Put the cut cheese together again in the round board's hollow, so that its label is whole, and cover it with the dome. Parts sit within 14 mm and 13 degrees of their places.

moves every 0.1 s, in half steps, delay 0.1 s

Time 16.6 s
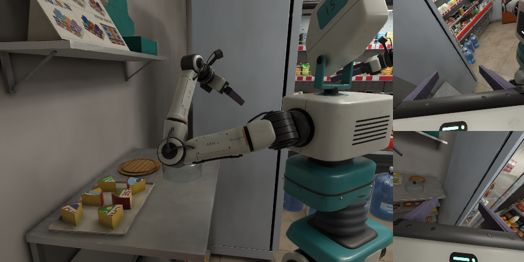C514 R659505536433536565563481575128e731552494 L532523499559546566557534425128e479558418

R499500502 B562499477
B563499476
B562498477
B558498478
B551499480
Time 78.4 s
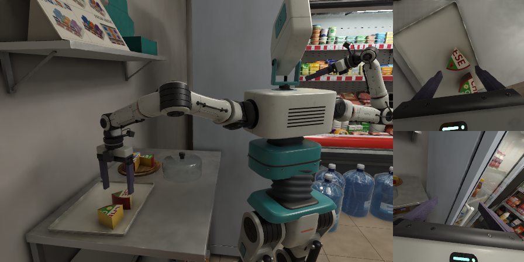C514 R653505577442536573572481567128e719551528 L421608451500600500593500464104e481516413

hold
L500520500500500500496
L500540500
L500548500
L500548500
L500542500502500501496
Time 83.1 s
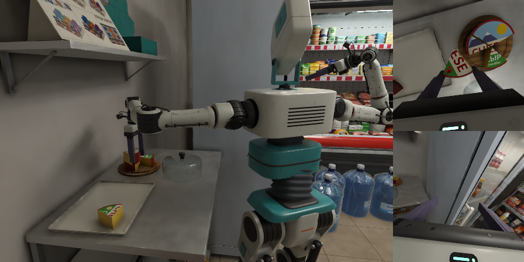C514 R653505576442536573572481567128e719551528 L424601518500600500523500597087e455539449

L501500551499460502500
L503500552502462501500
L503500552502462501500
L501500551500462500500
L501500551500462500500
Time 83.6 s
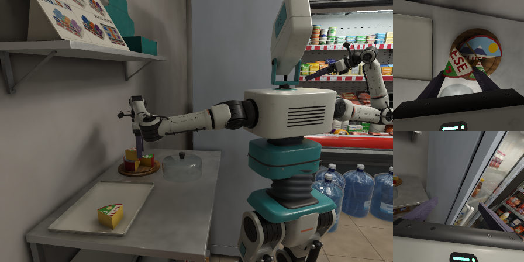C514 R653505577442536573572481567128e719551528 L425601532500600500486500599087e454550465

L502500554499462502500
L502500554499462502500
L501500551500462500500
L501500551502462501500
L501500551501462503500
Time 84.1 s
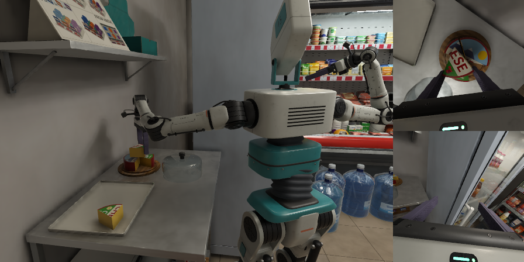C514 R653505577442536573572481567128e719551528 L425601548501600500448501585087e456554481

L501500551499462502500
L502500554500462500500
L503500552502462501500
L502500547501464503500
L501500545499468502500
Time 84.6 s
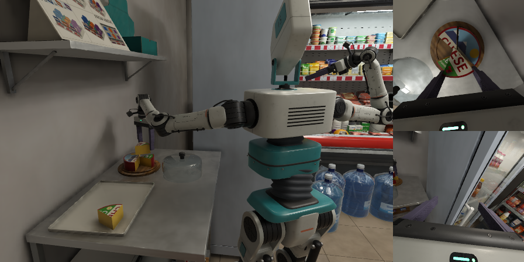C514 R653505577442536573572481567128e719551528 L426602562500600500421500561087e460553497

L501500539500474500500
L500498530500478500500
L499498516
L500498506501496503500
hold
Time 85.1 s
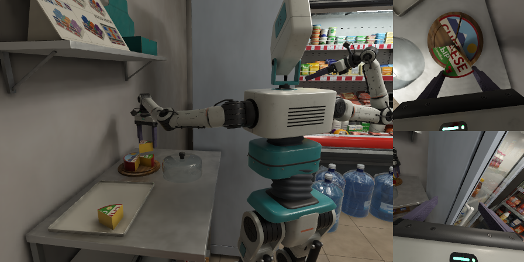C514 R653505577442536573572481567128e719551528 L426602570500600500410500544087e465550508

L501498498500500500500
hold
L502498501498500499500
L500500500
hold
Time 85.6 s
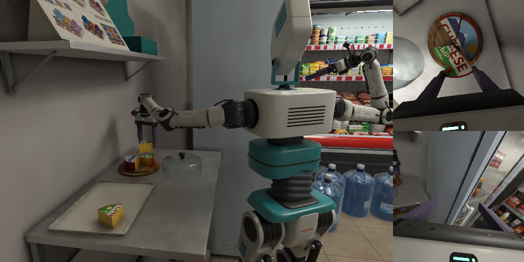C514 R653505577442536573572481567128e719551528 L426602570500600500410500544087e465550507

hold
hold
L501524498500498500500
L503550499
L501560498
L499554497
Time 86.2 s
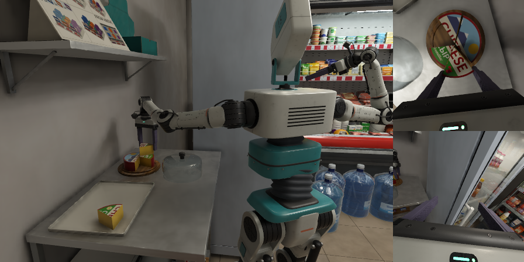C514 R653505577442536573572481567128e719551528 L426608570500600500410500543087e465553507

L496538492
L495522490
L496514492
L498512495500500500510
L499508497500500500507
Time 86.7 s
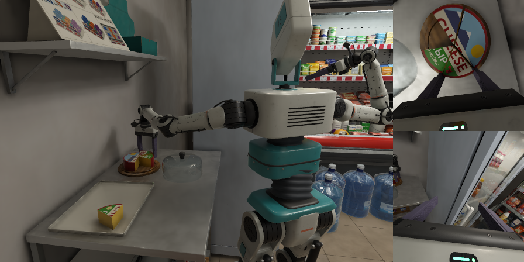C514 R653505577442536573572481567128e719551528 L426617568500600500410500543087e465557505

hold
hold
hold
hold
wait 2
L504480506
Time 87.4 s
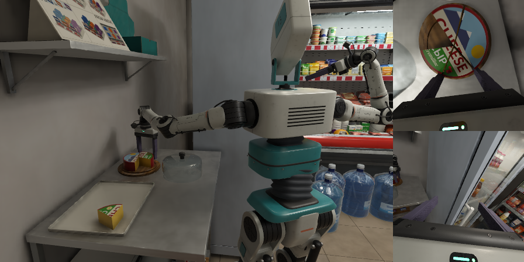C514 R653505577442536573572481567128e719551528 L425618568500600500410500543094e465558504

L506460513
L509444518
L507440511498498499500
L500450475496492501500
L494466432490486503507
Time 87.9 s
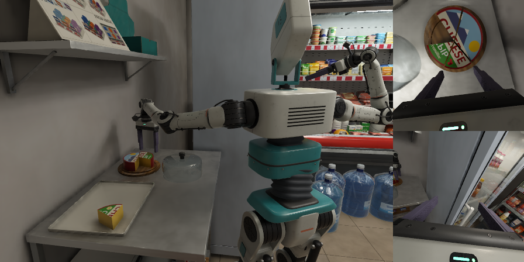C514 R653505577442536573572481567128e719551528 L427609571500600500410500543094e466552508

L489486403488482504500
L491498393488482504500
L491504391486480504500
L491506391487480502500e475490413
L491506391485480501500e481484415
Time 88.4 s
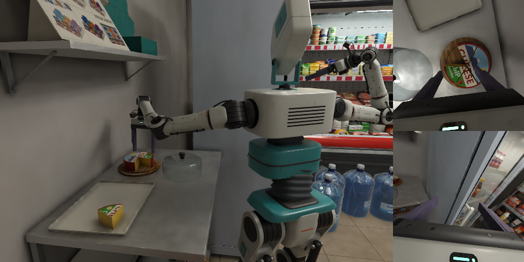C514 R653505577442536573572481567128e719551528 L425603546496599489404499528101e458555488

L492504389485480501500e487486421
L493504392485480499500
L491504391485480499500
L491504391485480499500
L493504392485480499500
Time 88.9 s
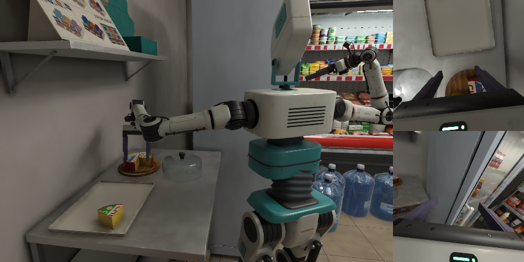C514 R653505577442536573572481567128e719551528 L422605519498597477401500511101e454550465

L493504392485480499500
L493504392485480499500
L493502392485480499500
L493502394486480497500
L495502394486480497500
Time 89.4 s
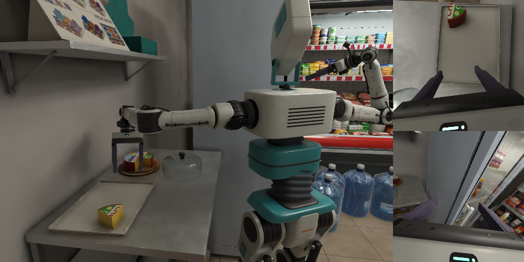C514 R653505576442536573572481567128e719551528 L420606487504593463401500490101e456538447

L495502394486480497500
L495502394486480497500
L495502394487482495500
L494502396487482495500
L494502401489482496500
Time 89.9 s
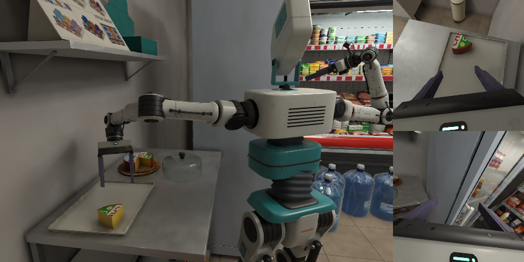C514 R653505577442536573572481567128e719551528 L418606460513588454404500473101e460526439

L496502420490486499500
L498500444492490499500
L499500472496494499500
L499500491
hold
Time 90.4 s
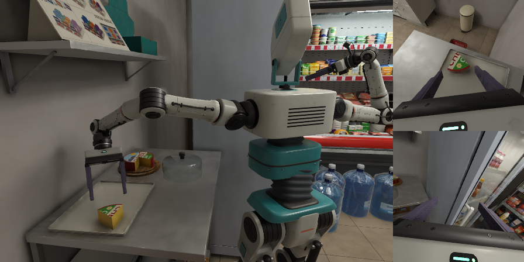C514 R653505577442536573572481567128e719551528 L417607439523583449408500460101e461522437

hold
hold
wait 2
L505520493498500499496
L507538486
L507546486
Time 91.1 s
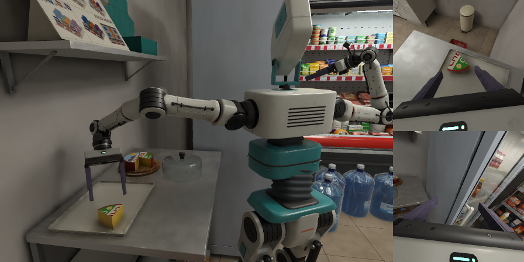C514 R653505577442536573572481567128e719551528 L417608438523583449408500460101e461523438

L506546489500500500496
L504542495
L501536496
L499520497
L500506500
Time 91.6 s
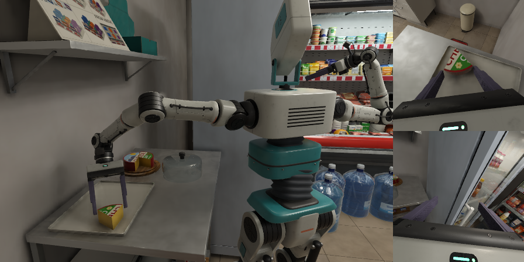C514 R653505577442536573572481567128e719551528 L418619436523582448408500460093e460526439

hold
L500500500502502501496
hold
L500500500500500500500
hold
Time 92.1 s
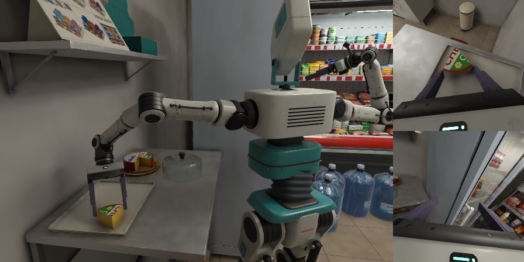C514 R653505577442536573572481567128e719551528 L418621435522583449408500461093e460526439

L500500500500500500496
hold
L500500500500500500496
hold
hold
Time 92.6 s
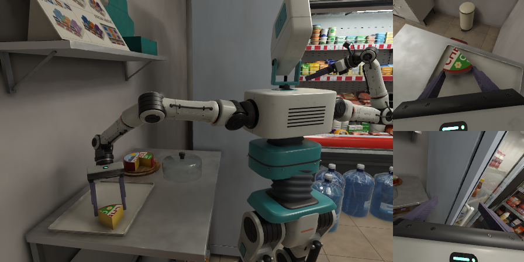C514 R653505577442536573572481567128e719551528 L418621435522583449408500460084e460526439

hold
L500472500
L499440502
L501412504500504500500
L501404509498510499500
L500424519498522499500e517470483
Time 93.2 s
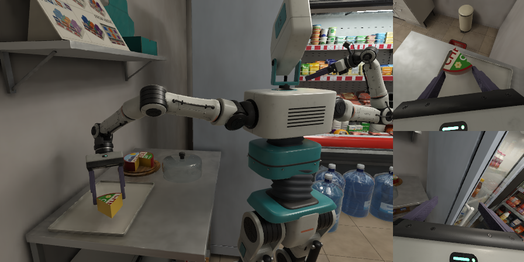C514 R653505576442536573572481566128e719551528 L418610436521583449408500462084e462520437

L500456532498532499500
L499480538500536500500
L499492538500536500500
L500498536500538500500
L499500538501538498500
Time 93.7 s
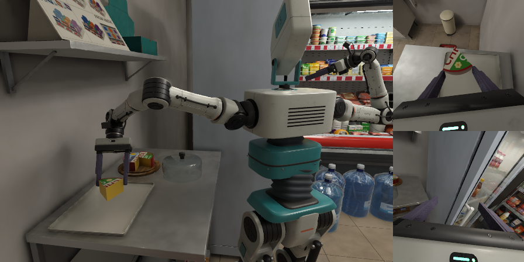C514 R653505577442536573572481566128e719551528 L418598445503583444400499493084e465514434

L501500540501536498500
L501500540500536500500
L499500540500538500500
L499500540498538499500
L501502540500536500500
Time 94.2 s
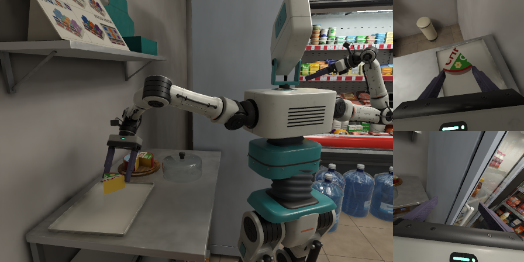C514 R653505577442536573572481567128e719551528 L418599456484583446404500529084e466512434

L500502542500536500500
L501500540500538500500
L501500540500538500500
L500500542500538500500
L502500543500538500500
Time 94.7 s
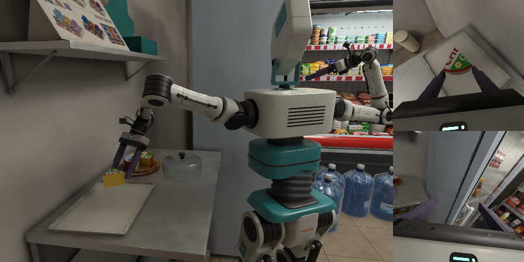C514 R653505577442536573572481567128e719551528 L418599467466583456421500561084e466511434

L502500543500538500500e501504496
L502500543500536500500
L503502546500536500500
L502500543500538500500
L502500543500538500500
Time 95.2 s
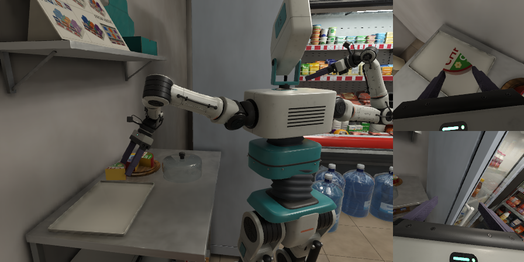C514 R653505576442536573572481567128e719551528 L419600478453583469445500583084e467512433

L504500544500538500500
L503500546500538500500
L503500546500538500500
L506500544500536500500
L506498544500536500500
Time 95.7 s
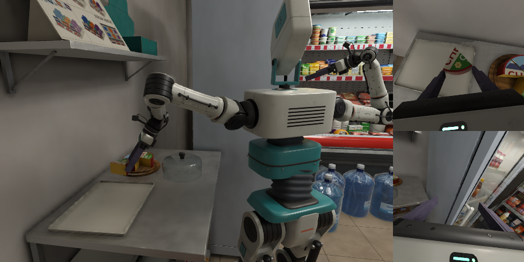C514 R653505577442536573572481567128e719551528 L420600492445583489482501598084e468510433

L506500544502538501500
L506500544502538501500
L506500544500538500500
L506500544499538502500
L508500545500538500500
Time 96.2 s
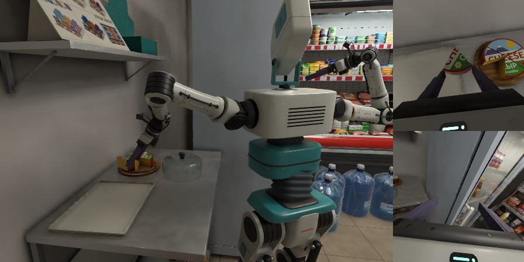C514 R653505576442536573572481567128e719551528 L421600503445583508514500599084e468509432

L509500546500538500500
L508498545502536501500
L508500543502536501500
L508500543500538500500
L510500544500538500500
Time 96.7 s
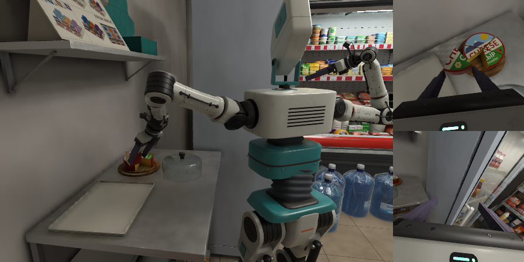C514 R653505577442536573572481567128e719551528 L424601516452583529551500586084e469509432

L510500544502538501500
L510500544502538501500
L509498541499534502500
L508498537499532502500
L508500530502528501500
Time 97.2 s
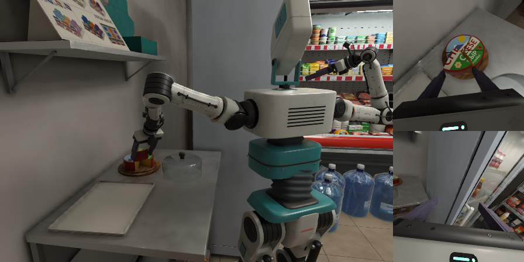C514 R653505577442536573572481567128e719551528 L427601528465583543578500563084e467510434

L507500523502522501500
L504498514500514500500
hold
hold
hold
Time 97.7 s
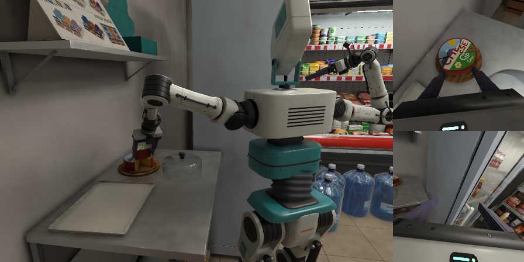C514 R653505577442536573572481567128e719551528 L428601532471583548586500551084e466512435

hold
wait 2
L500518500
L500536500
L500550500
L498552499
